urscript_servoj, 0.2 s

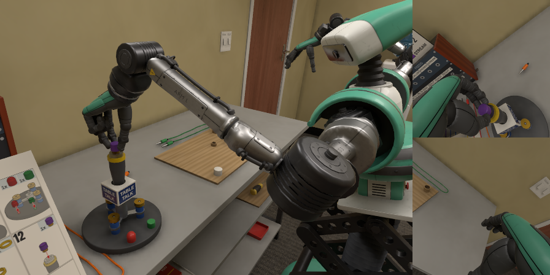R joints 62 118 -15 121 113 -74 21, 395 -376 300, 0 0 -100, 100 0 0, 96, tips 15 -12 123, 21 106 124, 4 106 125, -13 107 122, -28 104 102. L joints 72 93 -33 90 91 -78 1, 493 542 231, 0 -1 -100, -100 -5 0, 15, tips 15 -32 124, 24 -62 125, 6 -62 125, -10 -43 56, -22 -42 51. Torso joints 157. Base. Camera 21 890 496, 51 -76 -40, -82 -57 4
servoj([1.0867, 2.0671, -0.2688, 2.1176, 1.9759, -1.2922, 0.3718]) # right
rq_move(0) # right
set_thumb([0.015, -0.012, 0.123]) # right
set_index([0.021, 0.106, 0.124]) # right
set_middle([0.004, 0.106, 0.125]) # right
set_ring([-0.013, 0.107, 0.122]) # right
set_little([-0.028, 0.104, 0.102]) # right
servoj([1.2609, 1.6193, -0.5779, 1.5660, 1.5945, -1.3691, 0.0191]) # left
rq_move(216) # left
set_thumb([0.015, -0.032, 0.124]) # left
set_index([0.024, -0.062, 0.125]) # left
set_middle([0.006, -0.062, 0.125]) # left
set_ring([-0.010, -0.043, 0.056]) # left
set_little([-0.022, -0.042, 0.051]) # left
set_torso([0.157])
set_base([0.000, 0.000, 0.0000])

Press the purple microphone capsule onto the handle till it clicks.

servoj([1.0857, 2.0671, -0.2675, 2.1177, 1.9758, -1.2923, 0.3726]) # right
servoj([1.2559, 1.6268, -0.5848, 1.5676, 1.6008, -1.3582, 0.0169]) # left
rq_move(254) # left
set_thumb([0.016, -0.048, 0.119]) # left
set_index([0.023, -0.053, 0.122]) # left
set_middle([0.006, -0.054, 0.123]) # left
set_little([-0.021, -0.041, 0.052]) # left
set_base([0.000, 0.000, -0.0003])
